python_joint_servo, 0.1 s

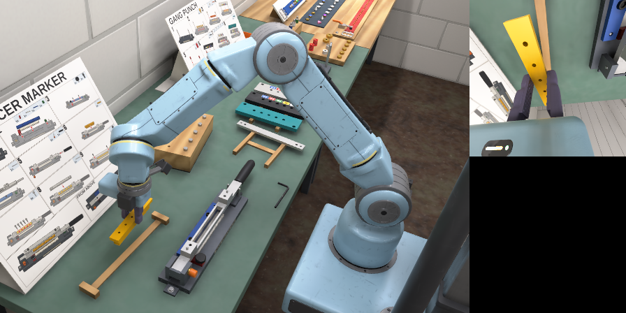R joints -15 38 22 96 -33 58 -64, 528 265 955, 0 0 -100, -100 -5 0, 21. Torso joints 519. Base. Camera 85 862 1717, 28 -73 -62, -90 -42 9
arm.servo_j([-0.255, 0.662, 0.389, 1.672, -0.581, 1.011, -1.121])
arm.gripper.move(0.021)
torso.move(0.519)
base.move(0.000, 0.000, 0.000)

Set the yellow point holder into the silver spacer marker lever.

arm.servo_j([-0.203, 0.540, 0.412, 1.854, -0.537, 0.936, -1.097])
arm.gripper.move(0.000)
